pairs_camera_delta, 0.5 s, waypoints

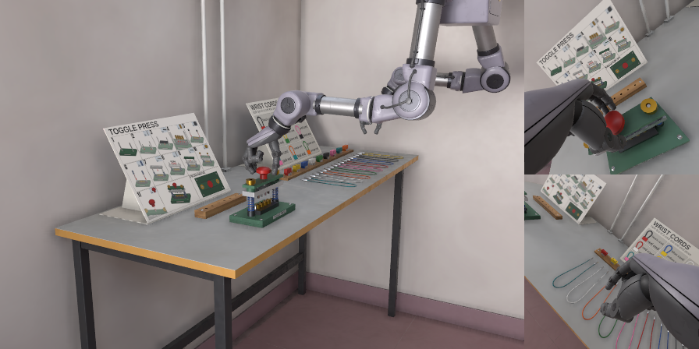R 405 -164 2072, -3 99 10, -97 -5 24, 13, tips 15 27 125, 22 67 126, 5 43 74, -11 40 66, -27 38 59. L 4 -14 1618, 2 97 24, 88 9 -46, 50, tips 15 -14 125, 23 -79 125, 5 -79 125, -11 -40 66, -27 -38 59. Base. Camera 496, 0 -97 -23

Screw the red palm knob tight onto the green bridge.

R: position x=-1 y=+0 z=+0 grip=-1 thumb thumb_x=+0 thumb_y=+0 thumb_z=+0 index index_x=+0 index_y=+0 index_z=+0 middle middle_x=+0 middle_y=+0 middle_z=+0 ring ring_x=+0 ring_y=+0 ring_z=+0 little little_x=+0 little_y=+0 little_z=+0 | L: position x=-1 y=+0 z=-1 rotation rx=-1.4 ry=-63.3 rz=-14.1 grip=+1 thumb thumb_x=+0 thumb_y=+0 thumb_z=+0 index index_x=+0 index_y=+0 index_z=+0 middle middle_x=+0 middle_y=+0 middle_z=+0 ring ring_x=+0 ring_y=+0 ring_z=-1 little little_x=+0 little_y=+0 little_z=+0 | base forward=+0 left=+0 turn_left=+0.0
